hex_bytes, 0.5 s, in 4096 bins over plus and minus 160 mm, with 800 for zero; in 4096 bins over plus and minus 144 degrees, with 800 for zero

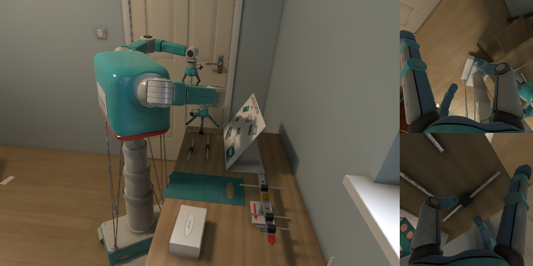R 49 729 1396, -1 100 0, 6 0 100, 45, tips 0 -29 123, 94 0 110, 0 29 123, -96 0 109. L -32 561 1647, -1 100 0, 100 1 1, 54, tips 0 34 123, 96 0 109, 0 -34 123, -95 0 110. Base. Camera 780, 2 49 87, 100 -5 0

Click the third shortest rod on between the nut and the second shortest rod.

8147F890A800800800C9280086C800800800800800795800800800800800800800800800800929800800800800800800800800800800800800800800800
